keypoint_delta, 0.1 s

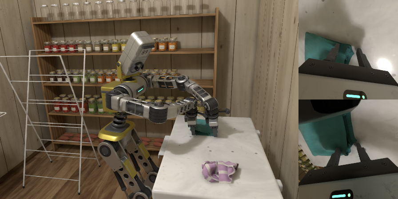R 243 656 1443, 14 94 32, -20 34 -92, 50. L 367 655 1407, 21 93 30, -21 34 -92, 54. Base. Camera 1535, -1 30 95, 100 4 0

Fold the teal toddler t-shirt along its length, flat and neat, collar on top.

R500506500 L500505500 B500500500
